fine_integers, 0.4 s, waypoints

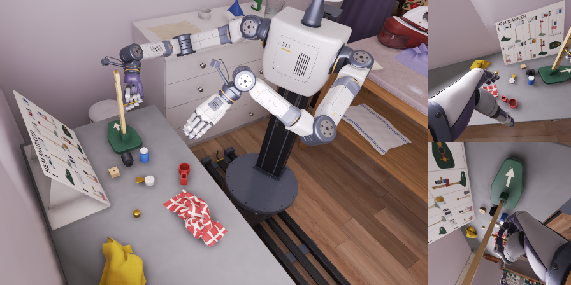R 624 -434 188, 76 65 0, -1 2 -100, 0, tips 17 36 106, 19 52 108, 6 44 64, -10 42 57, -22 41 52. L 595 -139 248, -6 -33 -94, -99 16 0, 96, tips 15 12 123, 21 -106 124, 4 -106 125, -13 -107 122, -28 -104 102. Base. Camera 1312 289 991, -64 -32 -70, -53 84 10
62382,-43447,18763,-14539,6902,-6608,0,1725,3646,10614,1941,5233,10796,614,4436,6441,-1023,4233,5745,-2164,4072,5223,59519,-13875,24752,18539,-21780,3219,9600,1507,1199,12309,2110,-10565,12424,396,-10618,12530,-1255,-10691,12154,-2814,-10436,10223,0,0,0

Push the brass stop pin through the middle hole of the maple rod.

63262,-43794,18792,-14538,6899,-6608,33,1724,4014,10434,1955,4832,10498,611,4461,6513,-1053,4179,5710,-2128,4069,5216,59547,-13845,24723,18539,-21779,3217,9600,1504,1197,12309,2112,-10564,12424,396,-10618,12530,-1257,-10691,12154,-2816,-10435,10223,-4,-5,-1
